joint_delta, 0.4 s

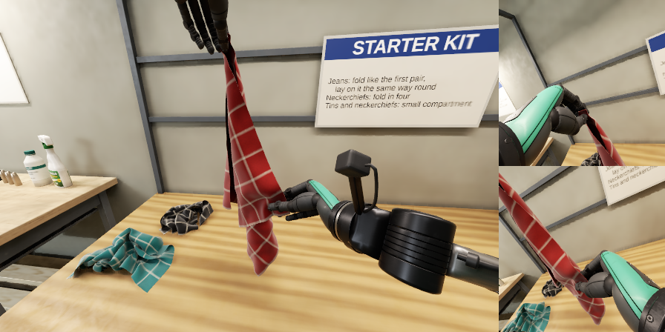R joints 83 55 -70 135 28 -54 129, 489 8 1114, 31 84 -44, 95 -28 15, 0, tips 13 40 125, 19 53 126, 3 51 126, -12 47 122, -28 49 109. L joints 149 35 -91 91 63 -83 80, 559 115 1418, 67 -6 -74, -71 -35 -61, 0, tips 14 -45 122, 22 -55 126, 4 -53 124, -13 -49 121, -28 -51 109. Torso joints 227. Base. Head 8 12. Camera 160 13 1318, 93 14 -35, 14 -99 -2

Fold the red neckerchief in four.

R577590512510676528309500t505532486i501481492m501492495r500500500l500500500 L492520496512516499574500t504480490i498518493m500504498r500501500l500501500 B500500500 E500501
